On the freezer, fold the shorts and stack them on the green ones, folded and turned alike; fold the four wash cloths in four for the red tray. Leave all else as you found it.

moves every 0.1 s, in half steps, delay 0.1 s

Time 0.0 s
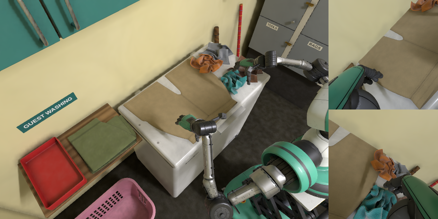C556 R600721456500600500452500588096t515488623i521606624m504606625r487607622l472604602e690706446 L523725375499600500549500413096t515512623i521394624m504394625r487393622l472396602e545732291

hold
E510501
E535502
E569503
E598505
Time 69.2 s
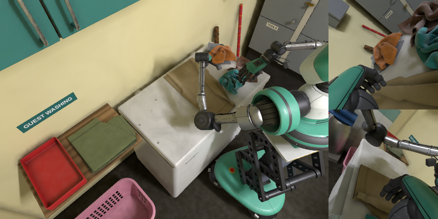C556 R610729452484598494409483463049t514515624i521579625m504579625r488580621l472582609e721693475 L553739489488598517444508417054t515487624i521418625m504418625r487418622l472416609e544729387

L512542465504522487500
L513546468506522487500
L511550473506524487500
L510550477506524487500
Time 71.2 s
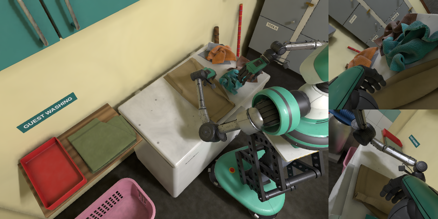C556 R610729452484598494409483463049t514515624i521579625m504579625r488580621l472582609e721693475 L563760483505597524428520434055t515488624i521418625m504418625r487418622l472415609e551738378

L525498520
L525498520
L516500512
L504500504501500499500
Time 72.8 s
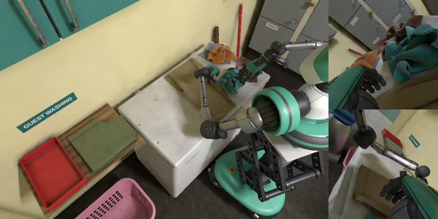C556 R610729452484598494409483463049t514515624i521579625m504579625r488580621l472582609e721693475 L569759489508596527428524435055t516488625i521418625m504418625r487418622l472415609e553739382

L515494516507502493500
L515494516507500493500t499500499
L514496518508500494500
L515496519507502493500t499501500
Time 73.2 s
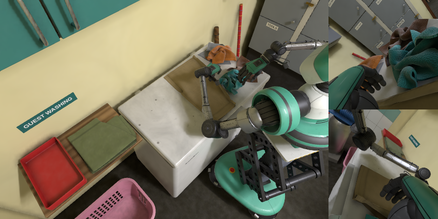C556 R610729452484598494409483463049t514515624i521579625m504579625r488580621l472582609e721693475 L573758493513594531429531437054t515487624i521418625m504418625r487418622l472415609e555741384

L517496520507502493500
L517498520505500494500
L513498515504500496500
L507498507
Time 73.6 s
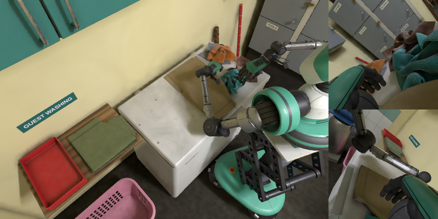C556 R610729452484598494409483463049t514515624i521579625m504579625r488580621l472582609e721693475 L576757497518592535430536439055t515488625i521418625m504418625r487418622l472415609e557742387

hold
hold
hold
R512500514501512499500 L499484501499500501500
R523500529503526497500e532480494 L499468504496498502500
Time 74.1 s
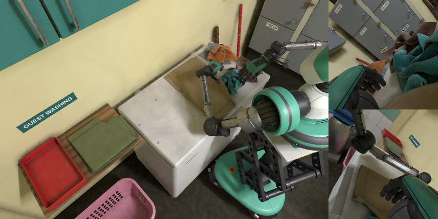C556 R610729453484599494408483464049t514515624i521579625m504579625r488580621l472582609e723693475 L577757497518592535430537439055t515488625i521418625m504418625r487418622l472415609e557742388

R529500534501532496500 L499460504494496503500
R529500534500532497500 L500464503494494503500
R530500535500530497500 L499466501493494502500
R533500538500530497500t501499500i500501500m500501500r500501500l500501500 L500470500493494502500
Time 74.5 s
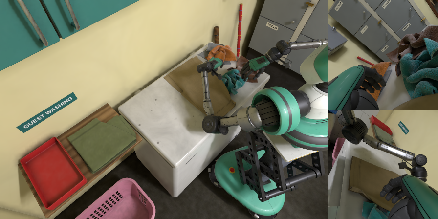C556 R616729460485599498402485486049t514515624i521579625m504579625r488580621l472582609e731689473 L576750498515594532431533435055t515488625i521418625m504418625r487418622l472415609e555739391

R533500541499530499500 L500472500494492500500
R536498541499530499500t500498500i500501500 L501474499493490499500m500499500r500499500
R538498542497530500500t500499500i500501500 L500474497491490498500
R539500543497530500500t500499500i500501500m500501500r500501500l501501500 L500474497493488499500
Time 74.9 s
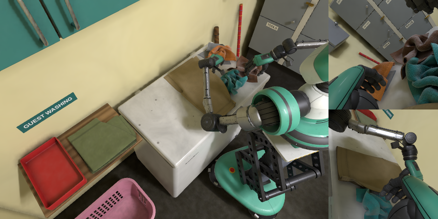C556 R623729469486599500401486508051t515514624i521580625m504580625r488581621l472583609e739689469 L576744498513595528436529429056t515488625i521418625m504418625r487418622l472415609e554737393

R539500543497530500500t500499500e537492480 L498476496493486496500
R542500543497530500500i500501500m500501500r500501500l500501500e536490478 L498476493493484496500t500501500i500499500r500499500l500499500
R543500545496530499500t500499500i500501500r500501500 L497478492490482496500
R543500545496530499500t500499500i500501500m500501500r500501500l500501500 L497478489490480496500m500499500
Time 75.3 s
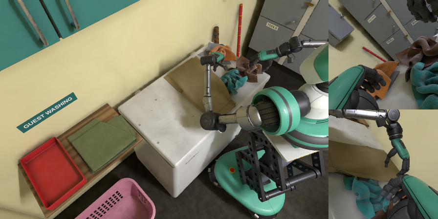C556 R632729478486599500406486530053t515513624i521581625m504581625r488581621l472584609e747687465 L576739496513596524445526421056t515489625i521418625m504418625r487417622l472415609e552736393

R545498546496530502500t500499500i500501500 L497478489491480495500
R546500547496530502500t500498500i500502500m500501500r500501500l500501500 L498480487490478493500
R548500549494530500500t500499500 L496482486490476493500
R549500550493530502500t500499500m500501500r500502500l500501500 L495482485490474493500t500501500i500499500r500499500
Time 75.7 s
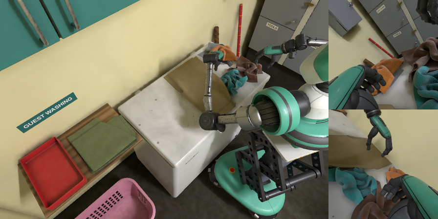C556 R642729489485599500415487551056t515511624i521582625m504582625r488582621l472585609e754687459 L575734494513597518460522411057t515489625i521417625m504417625r487417622l472414609e551735392

R552500550493532502500t500499500m500501500r500501500 L495484482488472492500e503504497
R554498551493532502500i500501500m500501500r500501500l500501500 L495484482488472492500m500499500l500499500
R555498552493532505500t500499500m500501500 L495486482490470491500t500501500
R555500552492532506500t500499500m500501500r500501500l500501500 L495488479490468491500
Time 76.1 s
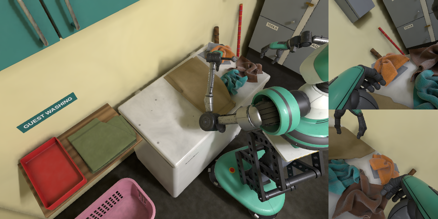C556 R653729500483598498430489570058t515511624i521583625m504583625r487584621l472586609e760687454 L574731490516598514480517403058t515490625i521416625m504416625r487416622l472414609e552736391

R557502554490532505500m500501500 L495490476488468489500
R555500550492530503500 L495492479488468489500
R536498532496518502500 L495496488491480495500
R513498512499506501500 L498498496
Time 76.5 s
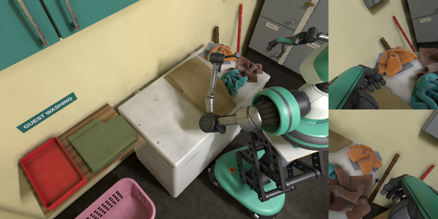C556 R665729510478598496448492585059t515510624i521584625m504584625r487584621l472587609e763687450 L573729485521597511505510401059t515490625i521416625m503416625r487416622l472413609e552736390

hold
L500500500500500500500
R499500499
hold
hold
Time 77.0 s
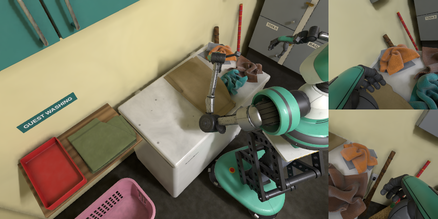C556 R665729511478597496448492585059t515510624i521584625m504584625r487584621l472587609e763687450 L573729485520597510506509401059t515490625i521416625m503416625r487416622l472413609e551736390

B498501504
B490505515
L500498497 B479510530
B469515545
B461518557
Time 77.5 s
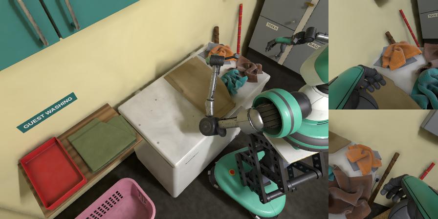C556 R656730506478597494443492582059t515510624i521584625m504584625r487584621l472587609e755687450 L566730475520598510512508401059t515490625i521416625m503416625r487416622l472413609e550736373

B454520565
B451521570
B452521570
B456519566
